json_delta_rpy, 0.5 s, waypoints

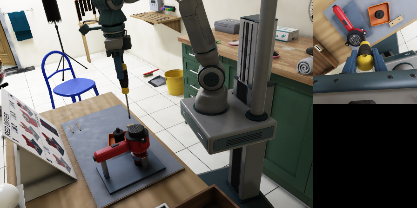R 457 180 358, 0 -1 -100, -23 -97 1, 31. Base. Camera 514 949 647, -18 -86 -48, -96 25 -9

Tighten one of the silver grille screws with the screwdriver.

{"arm": {"position": {"x": 1.6, "y": -0.1, "z": -25.2}, "rotation": {"roll": 0.1, "pitch": -0.1, "yaw": 0.0}, "grip": 0.20}}
